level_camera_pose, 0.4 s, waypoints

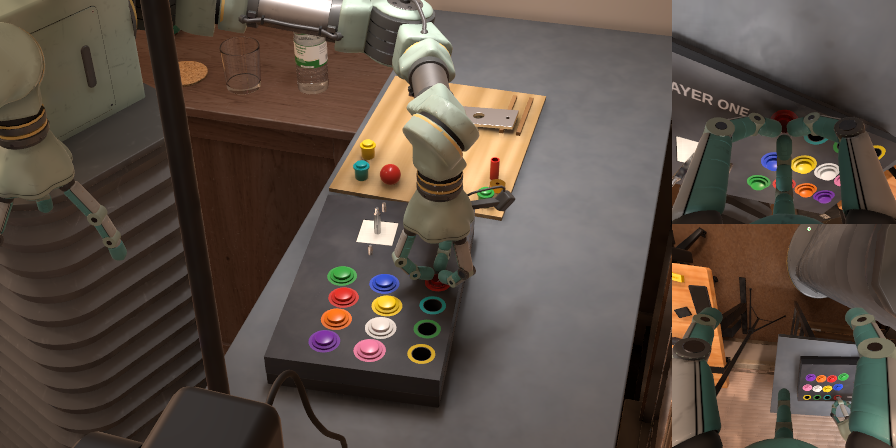R -365 748 943, 0 100 0, 67 0 74, 142, tips 0 -82 147, 71 41 147, -71 41 147. L 98 954 1098, 0 100 0, 65 0 -76, 9, tips 0 13 133, 10 -6 133, -11 -6 133. Base. Camera 1022, -3 61 79, 100 5 0
R409687486500600500567500574142t500500500i500500500m500500500 L525738525500600500565500424009t500500500i500500500m500500500 B500500500

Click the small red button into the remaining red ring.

L524741524500600500565500424000t500492500i493504500m507503500
